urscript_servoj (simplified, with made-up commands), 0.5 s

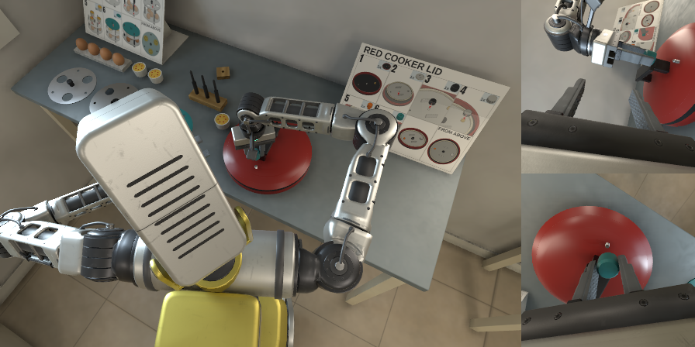R joints 100 22 -99 100 -82 83 -119, 411 -36 132, 0 0 -100, -28 96 0, 31. L joints 23 75 -52 132 -137 -17 -73, 380 107 202, 50 -86 10, 4 -9 -100, 68. Torso joints 431. Base. Camera -82 -108 957, 46 5 -89, 6 -100 -3
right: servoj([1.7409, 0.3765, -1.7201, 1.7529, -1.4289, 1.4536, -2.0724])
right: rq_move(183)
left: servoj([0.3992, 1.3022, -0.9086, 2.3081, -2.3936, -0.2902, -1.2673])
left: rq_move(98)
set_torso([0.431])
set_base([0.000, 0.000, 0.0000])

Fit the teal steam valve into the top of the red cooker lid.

right: servoj([1.6751, 0.3822, -1.7677, 1.7886, -1.5078, 1.3919, -2.0375])
right: rq_move(255)
left: servoj([0.3987, 1.3021, -0.9082, 2.3086, -2.3932, -0.2899, -1.2682])
set_base([0.000, 0.000, 0.0001])
